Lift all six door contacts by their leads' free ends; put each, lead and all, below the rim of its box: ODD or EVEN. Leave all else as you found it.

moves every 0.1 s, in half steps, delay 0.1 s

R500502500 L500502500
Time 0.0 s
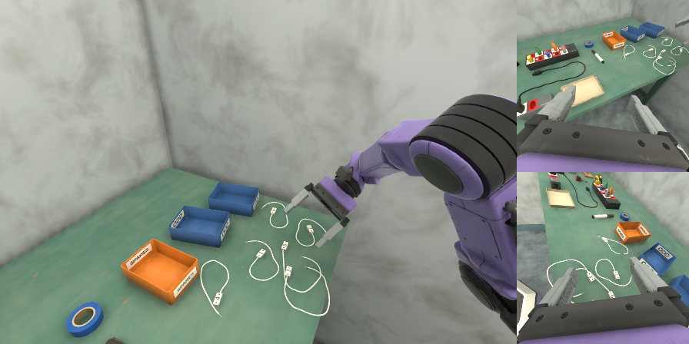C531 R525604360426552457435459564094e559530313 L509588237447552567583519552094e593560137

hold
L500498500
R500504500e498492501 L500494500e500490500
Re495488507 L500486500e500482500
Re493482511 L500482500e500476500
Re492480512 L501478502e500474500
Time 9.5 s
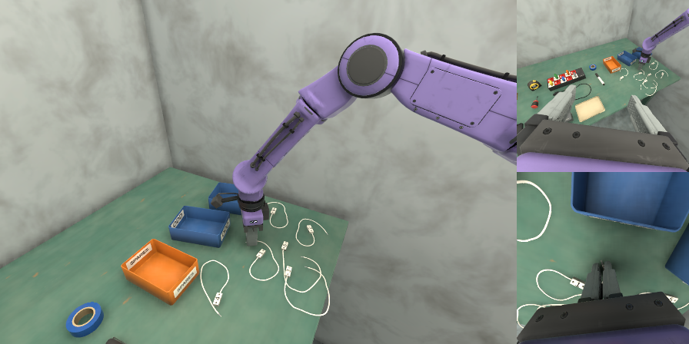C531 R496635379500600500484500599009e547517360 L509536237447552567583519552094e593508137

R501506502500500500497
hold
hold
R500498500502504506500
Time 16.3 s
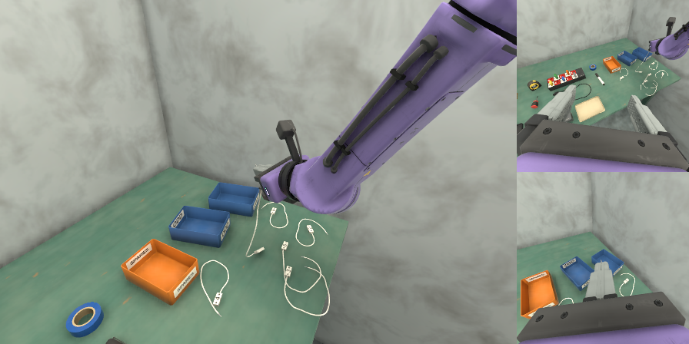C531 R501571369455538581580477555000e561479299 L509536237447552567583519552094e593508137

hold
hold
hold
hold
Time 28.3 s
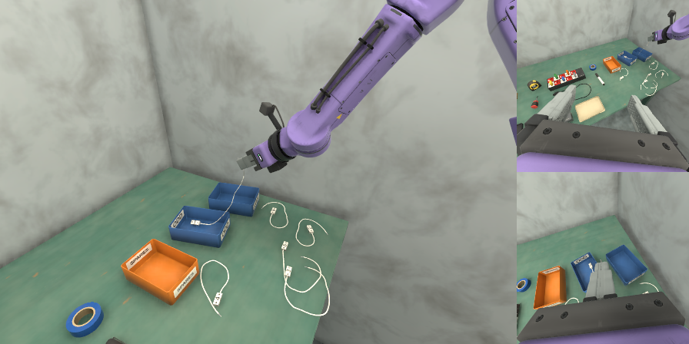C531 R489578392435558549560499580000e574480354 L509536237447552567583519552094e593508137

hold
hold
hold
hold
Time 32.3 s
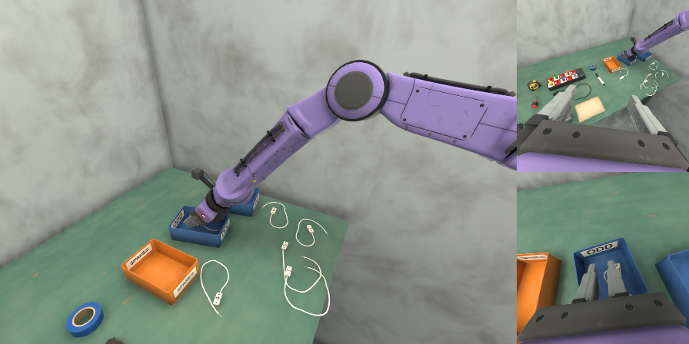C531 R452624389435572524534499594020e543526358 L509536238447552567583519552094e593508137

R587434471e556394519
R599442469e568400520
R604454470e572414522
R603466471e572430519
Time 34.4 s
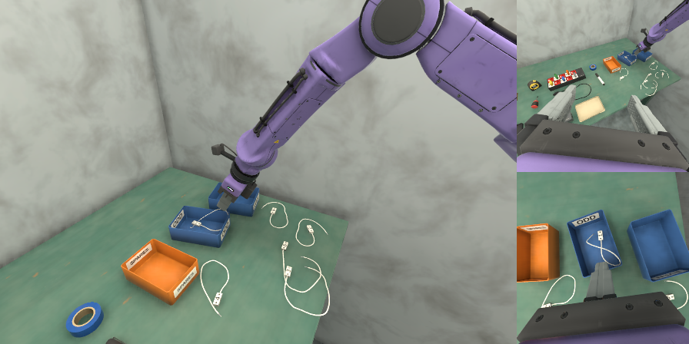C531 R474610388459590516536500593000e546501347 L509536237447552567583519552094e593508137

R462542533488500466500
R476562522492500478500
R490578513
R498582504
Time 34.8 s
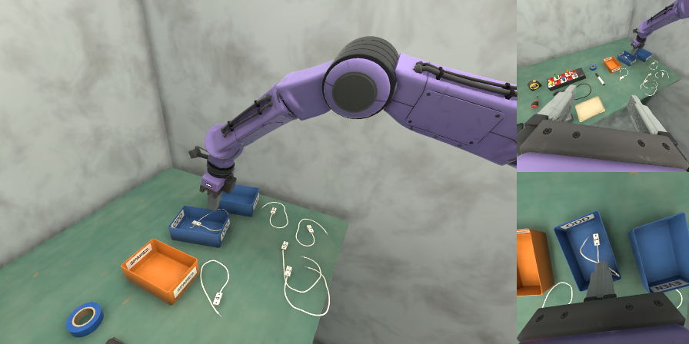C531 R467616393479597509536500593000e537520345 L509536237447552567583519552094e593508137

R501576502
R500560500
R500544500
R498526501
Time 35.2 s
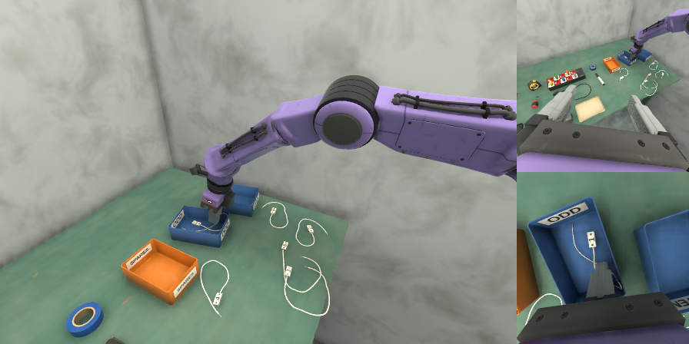C531 R467630394480598508536500593000e536532347 L509536237447552567583519552094e593508137

R498510501
R503492500
R506474498
R512448496
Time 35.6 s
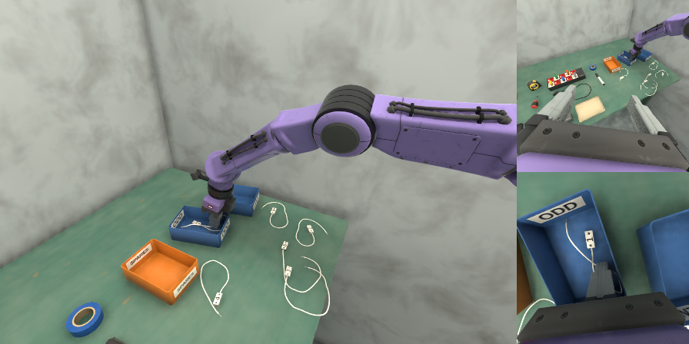C531 R467632394479597508536500593000e536534347 L509536237447552567583519552094e593508137

R517428492501500502500
R523416481503500510500
R533416474508500519500e526370474
R539434469511500530500e541372485
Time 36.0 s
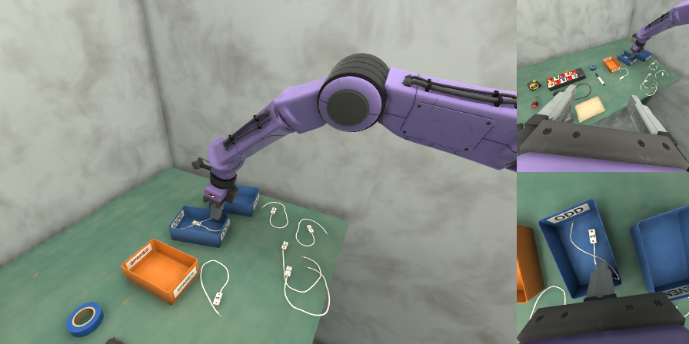C531 R470621392477597509536500593000e537521345 L509536238447552567583519552094e593508137

R543454468515500534500e557390510
R542472466516502539500
R542478463516500539500
R541480465516500539500
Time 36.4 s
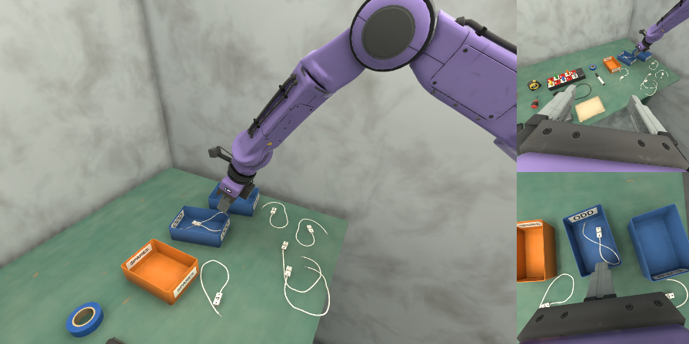C531 R476611387458589516536500593000e546500347 L509536237447552567583519552094e593508137

R537480463514500537500e611494609
R528484467512500531500e586508582
R518488475509500524500e557512552
R509494485e530508527
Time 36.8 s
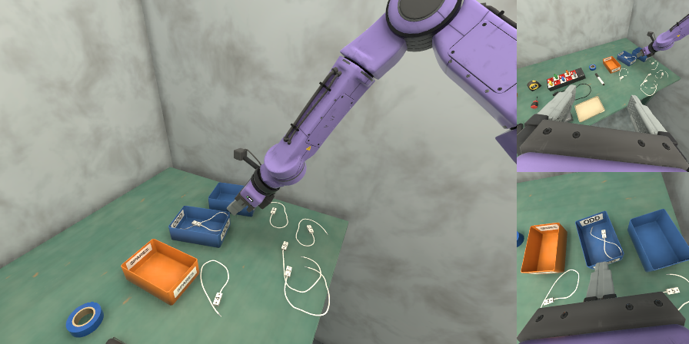C531 R483607381440576524536500593000e564497365 L509536238447552567583519552094e593508137

R503500495502500506500e513502510
Re504498502
hold
R500502500
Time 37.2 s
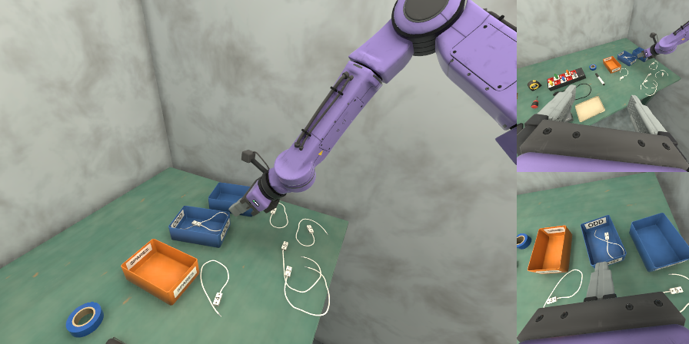C531 R484606378435572525536500593000e568499369 L509536237447552567583519552094e593508136

R498502501
R497504503503494495500
R494506505510486490500
R489508509515476483500
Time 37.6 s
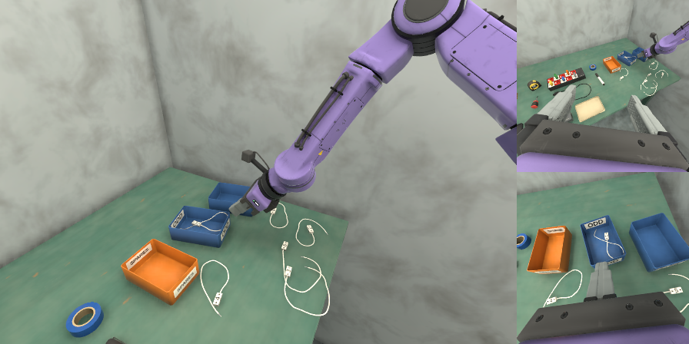C531 R484606379435572525536499593000e568499369 L509536237447552567583519552094e593508137

R486508511518468481500
R484508513520464477500
R486508511520462477500
R486510511520462477500
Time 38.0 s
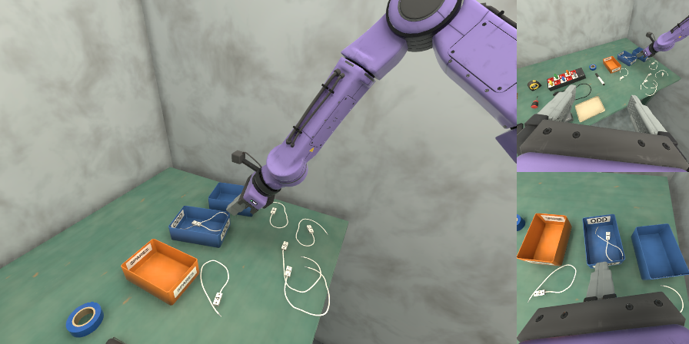C531 R483607380439576522521489597000e563497364 L509536237447552567583519552094e593508137

R486510511518462478500
R487510513518462478500
R487510513516462479500
R487510513516460479500
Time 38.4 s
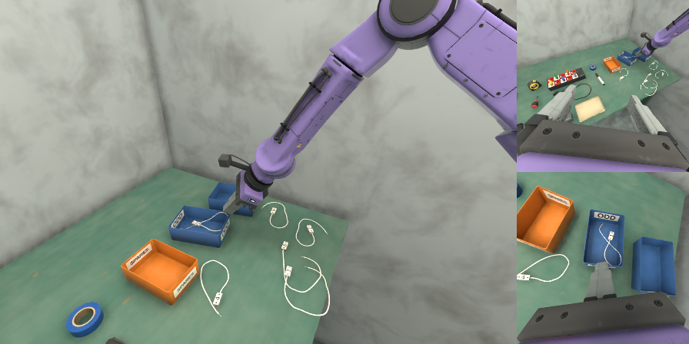C531 R480609383446582518493475596000e557497358 L509536237447552567583519552094e593508137

R487510513516460479500
R490510513516460479500
R490510513515460480500
R490510513513458482500
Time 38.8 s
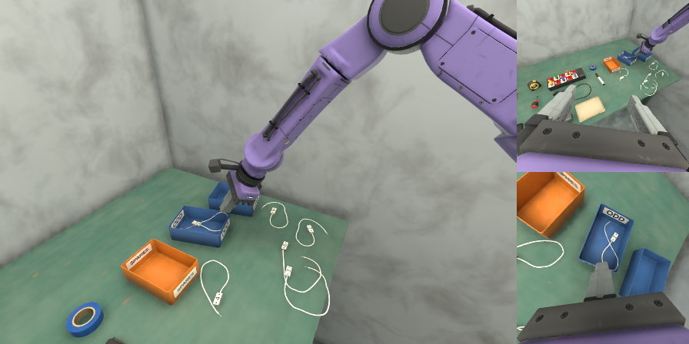C531 R477610385453587514467468589000e553499355 L509536237447552567583519552094e593508137

R490510513513458482500
R490510513513458482500
R490510513513458482500
R491510515512458483500
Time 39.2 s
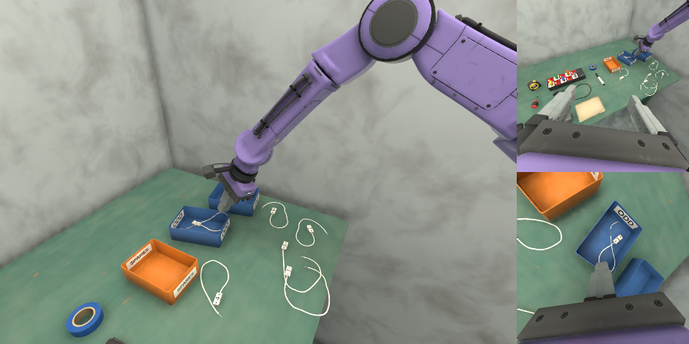C531 R476612387460591511442466574000e550503356 L509536237447552567583519552094e593508137

R490510513509458482500
R493510516509458482500
R491510515509456482500e495532517
R493510516509456482500e498532517
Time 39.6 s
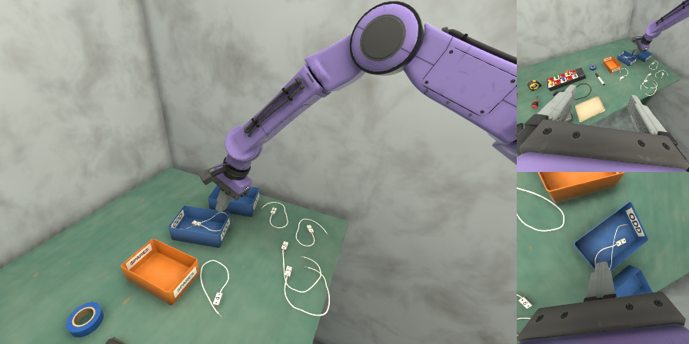C531 R474613390468595507421469554000e549508358 L509536237447552567583519552094e593508137

R491512515507456484500
R491518515507460487500
R492532512506464488500
R493550511504476492500
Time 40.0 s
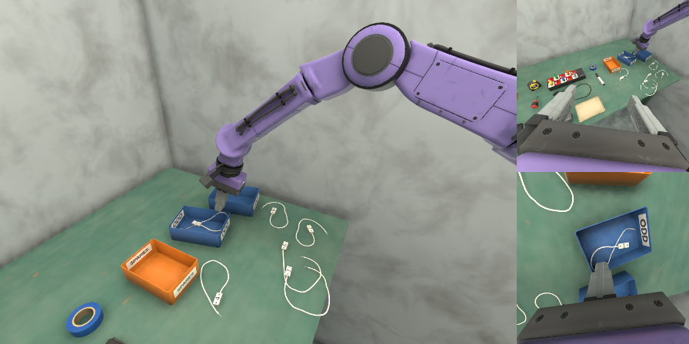C531 R473615392476597505407476529000e548514360 L509536237447552567583519552094e593508137

R493562508
R492566506
R492562506
R493552503
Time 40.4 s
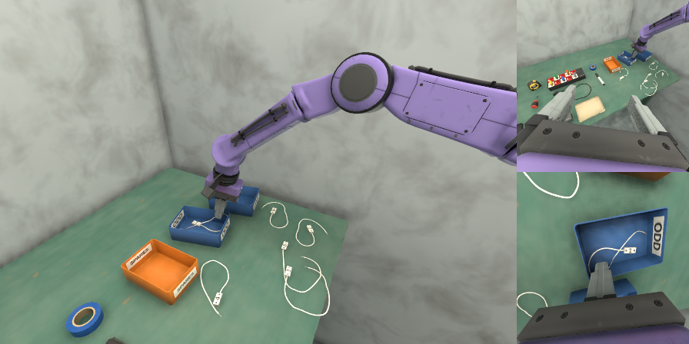C531 R471624394480598504404479519000e545525360 L509536237447552567583519552094e593508137

R494542502
R496526501
R497512500
R497492500
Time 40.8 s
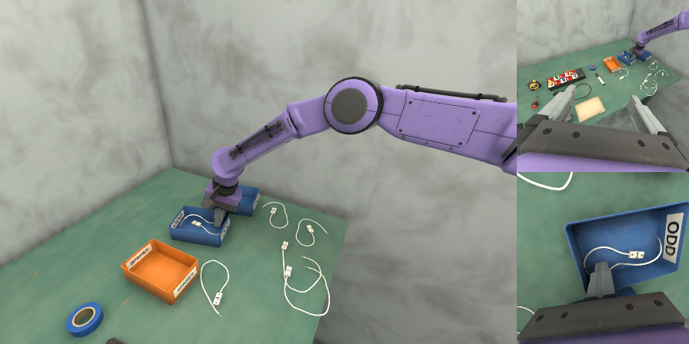C531 R470632394480598504404479519000e543532360 L509536237447552567583519552094e593508137

R499474498500502503500
R499446496501504504500
R501424494499508506500
R506422488498516510500
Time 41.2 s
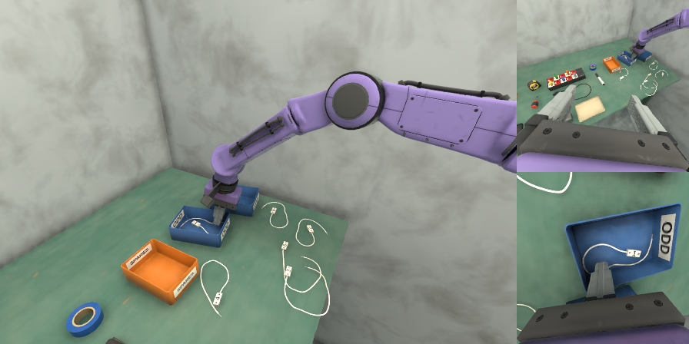C531 R470628394478598504405478520000e544528360 L509536237447552567583519552094e593508137

R516436482496526514500
R522456477494534518500
R527470476492536519500
R530478476491538520500
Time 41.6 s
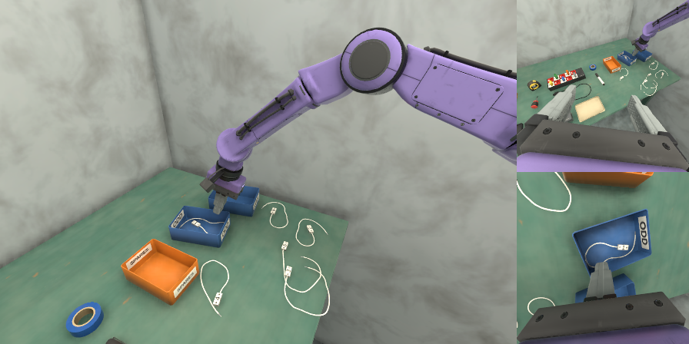C531 R472616391471596506410471533000e548513360 L509536237447552567583519552094e593508137

R530480476489538522500
R530478476488538520500
R528480477488536520500
R523482481488530517500
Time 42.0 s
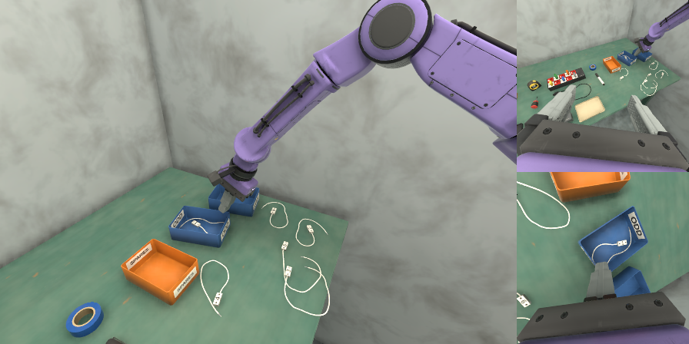C531 R477612387461592508425463554000e553503360 L509536237447552567583519552094e593508137

R520488487490524513500
hold
R505500496
R502502499500502500500
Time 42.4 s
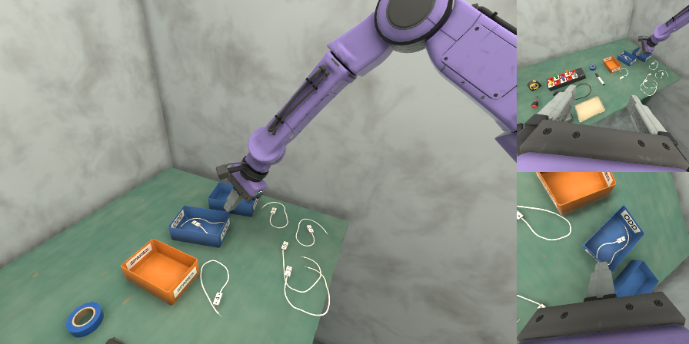C531 R481609385454588509437461567000e558498360 L509536237447552567583519552094e593508137

hold
R500502500
R502502499500500500513
R508502494500504500500
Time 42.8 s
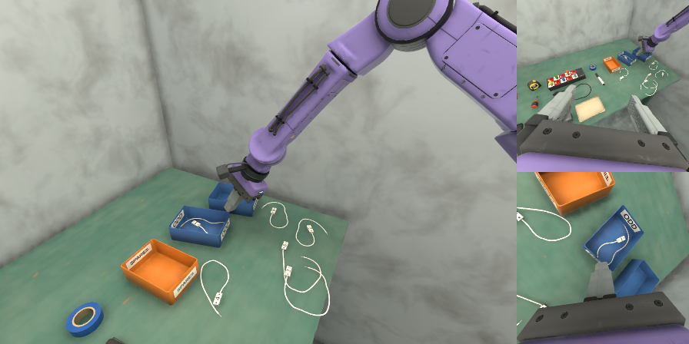C531 R481609384454588509438461568000e557498359 L509536237447552567583519552094e593508137

R518502488500510500500
R536500478502520499500
R556500468504530499500
R571498461504538499500
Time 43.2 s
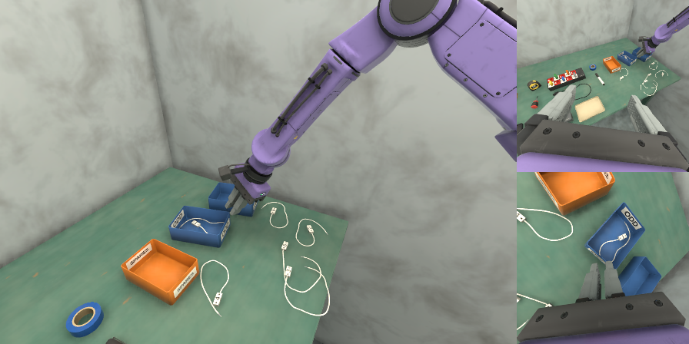C531 R484609383455588512442461571013e557495357 L509536238447552567583519552094e593508137

R580500456503542497500
R583500456503544497500
R584500458503544495500
R584500458503546495500
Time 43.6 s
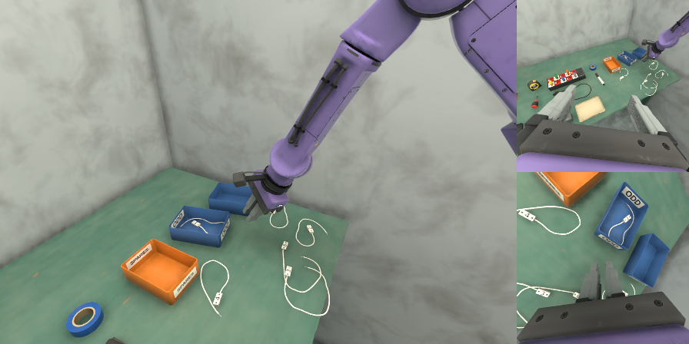C531 R497608376460588524460459582013e555487343 L509536237447552567583519552094e593508137

R584500458503544495500
R585502455503544495500e491486384
R586502457503544495500e496494383
R586502457502544496500e502498381
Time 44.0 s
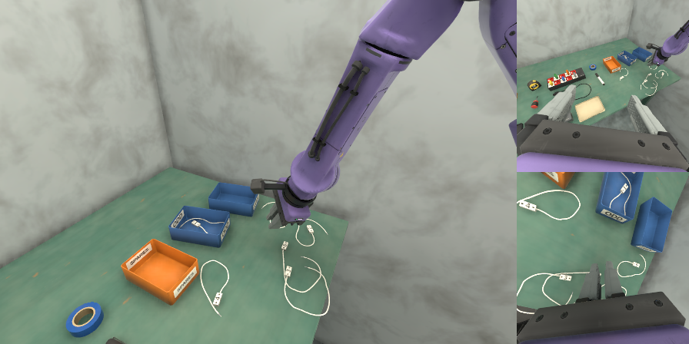C531 R511607368470588536483458589013e552483325 L509536237447552567583519552094e593508137

R586502457502544496500e507504384
R586508457501544494500
R584516458501546494500
R580536459501544494500
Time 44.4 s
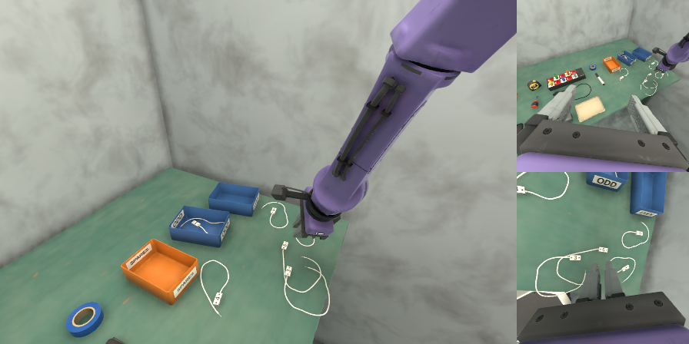C531 R527607361482588543506457590013e553484305 L509536237447552567583519552094e593508137

R575556463499544496500
R568572466498540494500
R556574473499536496500
R542562482499526496500
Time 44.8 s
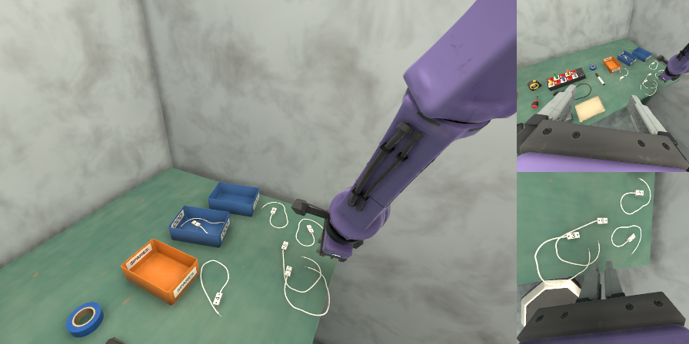C531 R540615354497589546529457585013e549491294 L509536237447552567583519552094e593508137

R528542487499518498500
R515522493
R507510497
hold
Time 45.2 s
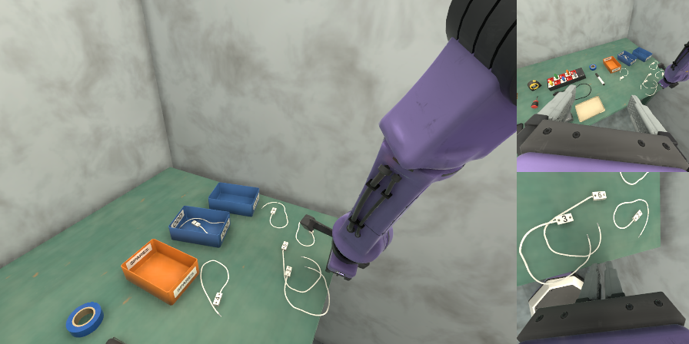C531 R546623351504589546539456581013e544499293 L509536237447552567583519552094e593508137

hold
hold
R493506503494500499500
R484512505487500500500
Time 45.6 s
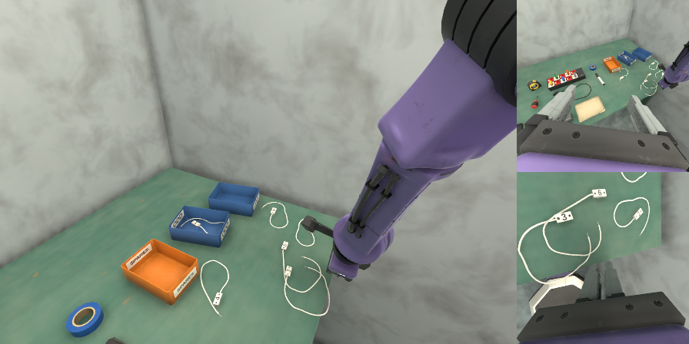C531 R546624351504589545539457581013e544498293 L509536237447552567583519552094e593508137

R469522512474500503500
R460530517464500503500
R454534522457500504500
R452534520455500505500
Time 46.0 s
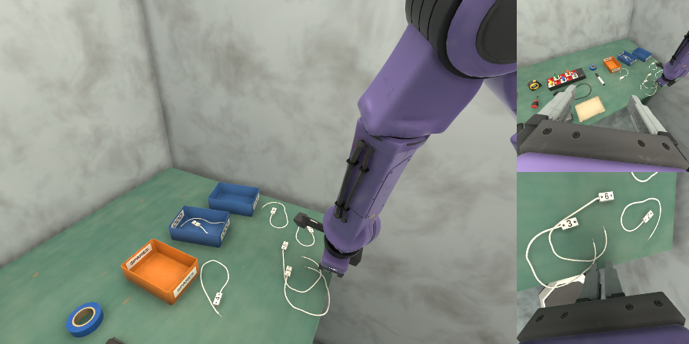C531 R543626352504593537539465585013e542496309 L509536237447552567583519552094e593508137

R460532517458500505500
R470532511464500506500
R485530507473500504500
R494526502480500503500
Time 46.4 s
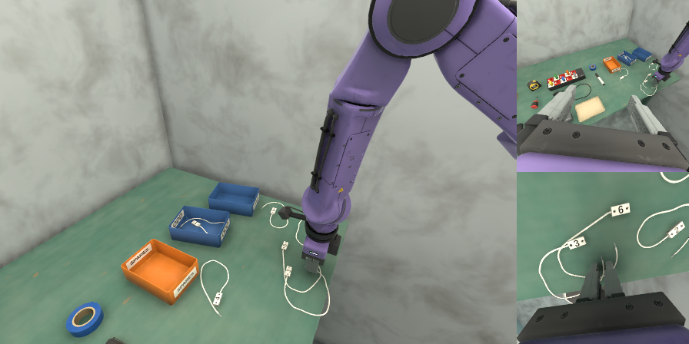C531 R534632356501600509540491591013e543497333 L509536237447552567583519552094e593508137

R498516501
hold
hold
hold
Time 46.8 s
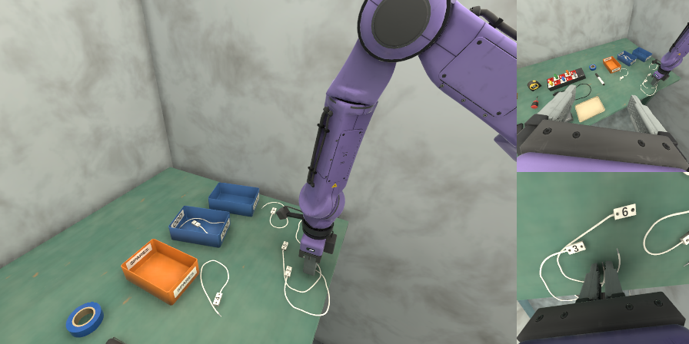C531 R534635356500600500540500592013e545499341 L509536238447552567583519552094e593508137

hold
R500506500500500500497
hold
R500506500500500500497
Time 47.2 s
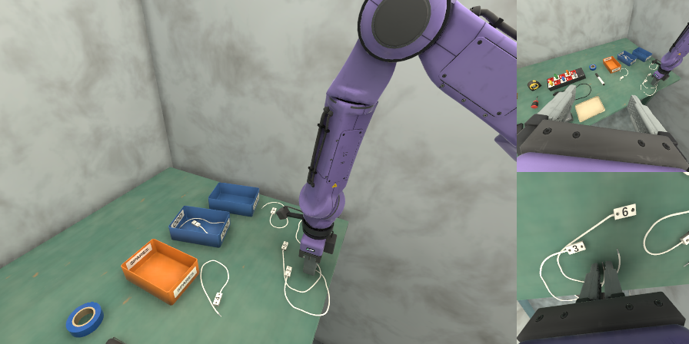C531 R534635356500600500540500592010e545499342 L509536237447552567583519552094e593508137

hold
R500506500500500500497
hold
hold
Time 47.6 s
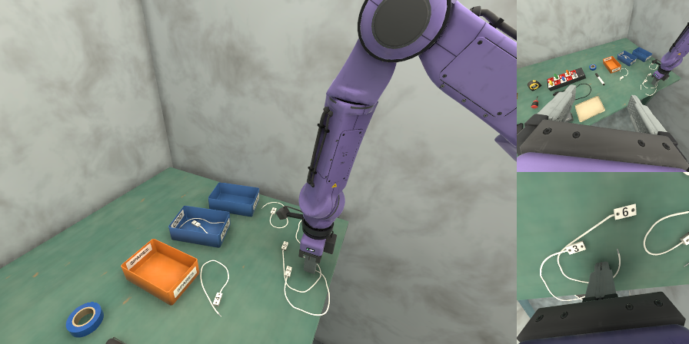C531 R534635356500600500540500592000e545499341 L509536237447552567583519552094e593508137

R500496500507506499500
R498486501513510500500
R498472501524518501500
R498460501531524503500
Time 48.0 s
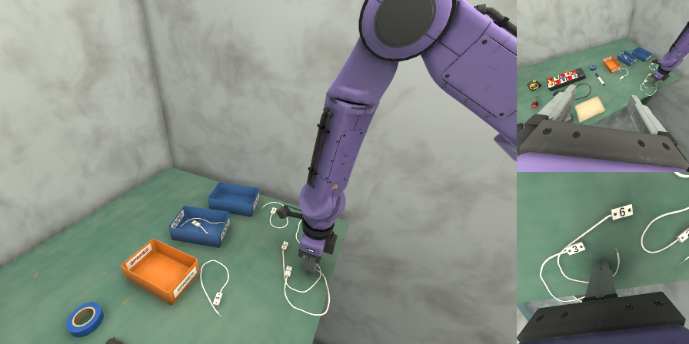C531 R533633357500600505543496590000e544498339 L509536238447552567583519552094e593508137

R500452500536528507500
R500450500536528510500
R498450501537526514500
R500452503537526517500
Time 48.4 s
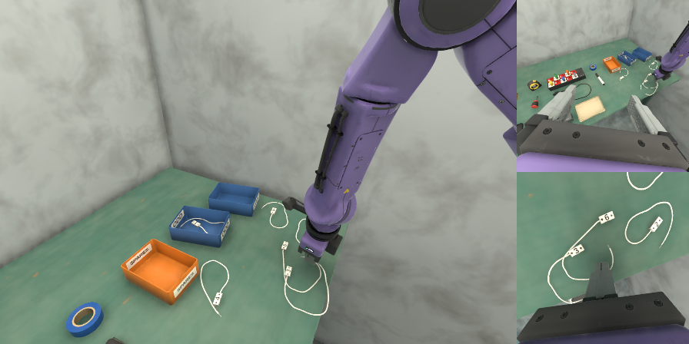C531 R533625356498597525557480580000e543493321 L509536237447552567583519552094e593508137

R500452503535524521500e525474423
R500450500533524522500e532472441
R496442501532524523500e537470444
R491436502533526522500e543468442
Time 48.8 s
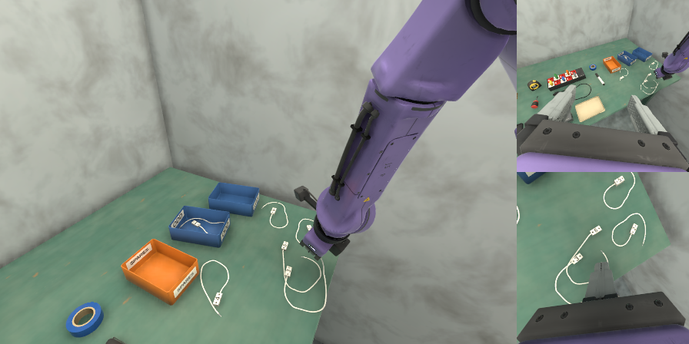C531 R533615357492589545571474565000e547489307 L509536237447552567583519552094e593508137

R481424502533528519500e551462459
R476414502533530515500e555456482
R470406501532532508500e554454500
R467402501532534505500
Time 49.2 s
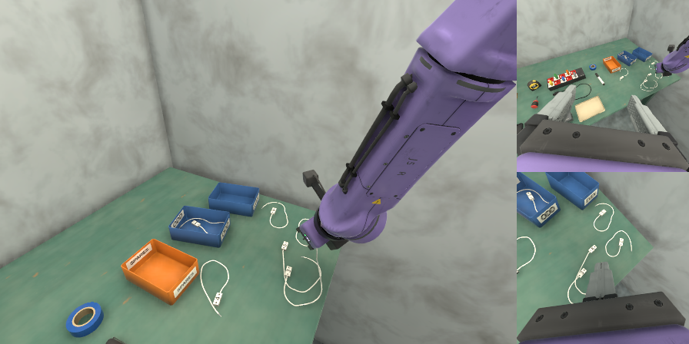C531 R529601357491577564584472546000e555483299 L509536237447552567583519552094e593508137

R467400501532534502500
R466400499532534502500
R465402498531534501500
R465410498530530499500
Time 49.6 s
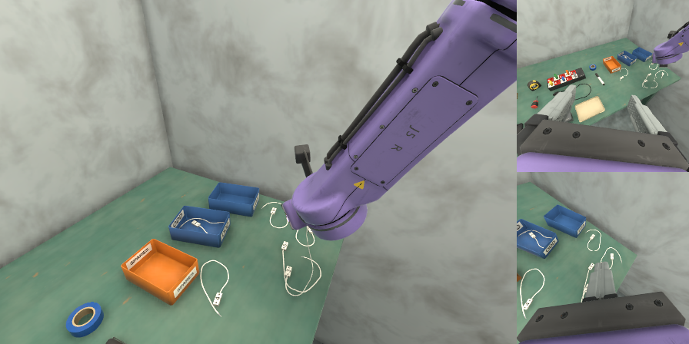C531 R524585357502565576591468525000e562478299 L509536238447552567583519552094e593508137

R472430500524524498500e499502493
R480452501517516499500e497500503
R490476503
R494490502504504499500
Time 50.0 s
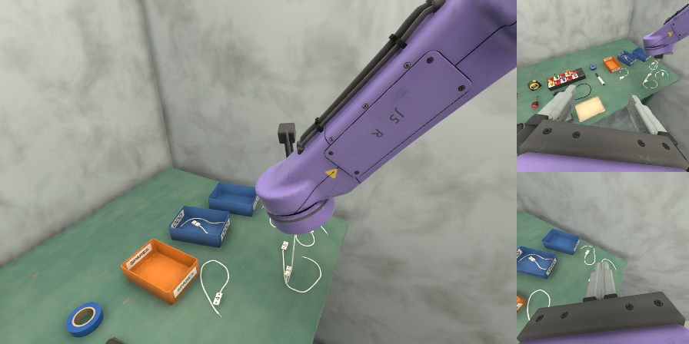C531 R519571356515552584594465505000e562478297 L509536237447552567583519552094e593508137

hold
hold
hold
hold
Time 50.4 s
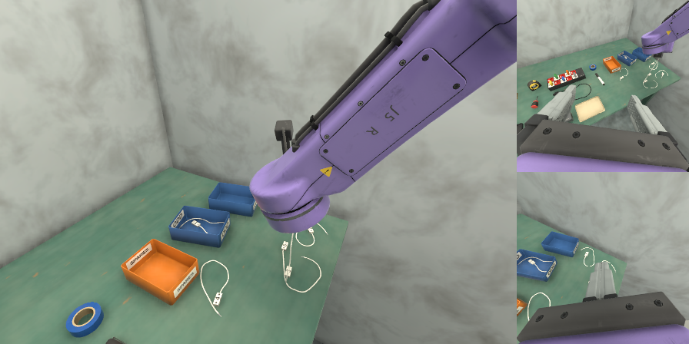C531 R519570356517551584593464503000e562478297 L509536237447552567583519552094e593508137

R501502502
R501496502
R501484502
R500460500501498502500
R498432501
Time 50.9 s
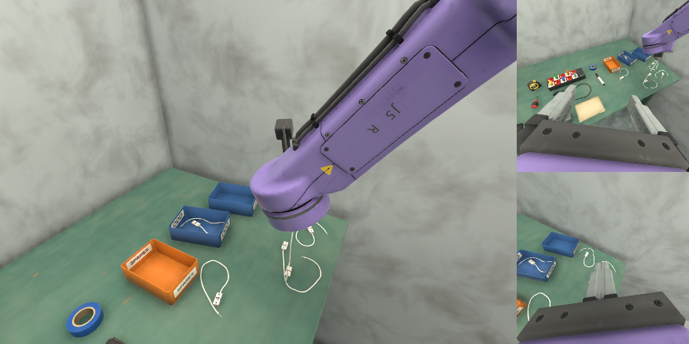C531 R519569357516551584593464503000e563478297 L509536237447552567583519552094e593508137

R489402506501498504500
R478384515501498504500
R463378524502496506500
R453386530504496505500e534486504
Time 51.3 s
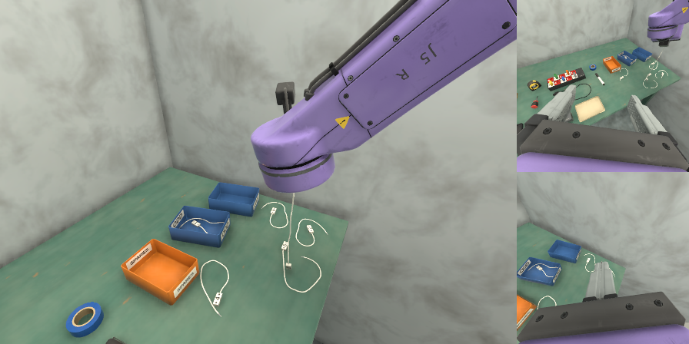C531 R517554357514551585594466505000e572472298 L509536237447552567583519552094e593508137

R441416535504496505500
R435448540504496505500
R419478550504496505500
R404494559504494505500
